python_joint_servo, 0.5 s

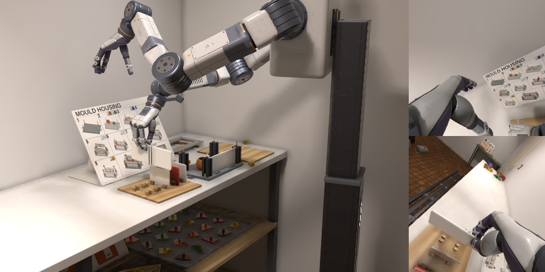R joints 51 7 -70 64 64 -49 -25, 566 95 165, 1 0 -100, 33 95 0, 0, tips 15 39 124, 24 53 126, 6 54 125, -10 40 58, -21 40 53. L joints 59 16 -39 87 27 -94 34, 671 100 427, 0 0 -100, -100 5 0, 96, tips 15 12 123, 21 -106 124, 4 -106 125, -13 -107 122, -28 -104 102. Torso joints 914. Base. Camera -283 1721 666, 35 -90 -25, -93 -36 0
right.servo_j([0.887, 0.127, -1.223, 1.121, 1.119, -0.860, -0.439])
right.gripper.move(0.000)
right.move_thumb(0.015, 0.039, 0.124)
right.move_index(0.024, 0.053, 0.126)
right.move_middle(0.006, 0.054, 0.125)
right.move_ring(-0.010, 0.040, 0.058)
right.move_little(-0.021, 0.040, 0.053)
left.servo_j([1.031, 0.272, -0.686, 1.511, 0.471, -1.634, 0.599])
left.gripper.move(0.096)
left.move_thumb(0.015, 0.012, 0.123)
left.move_index(0.021, -0.106, 0.124)
left.move_middle(0.004, -0.106, 0.125)
left.move_ring(-0.013, -0.107, 0.122)
left.move_little(-0.028, -0.104, 0.102)
torso.move(0.914)
base.move(0.000, 0.000, 0.000)

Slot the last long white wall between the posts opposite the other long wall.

right.servo_j([0.974, 0.285, -1.165, 1.302, 1.384, -1.096, -0.743])
right.move_thumb(0.018, 0.061, 0.115)
right.move_index(0.021, 0.042, 0.121)
right.move_middle(0.005, 0.044, 0.120)
right.move_ring(-0.010, 0.041, 0.057)
right.move_little(-0.021, 0.040, 0.052)
left.servo_j([1.031, 0.272, -0.686, 1.509, 0.470, -1.633, 0.599])
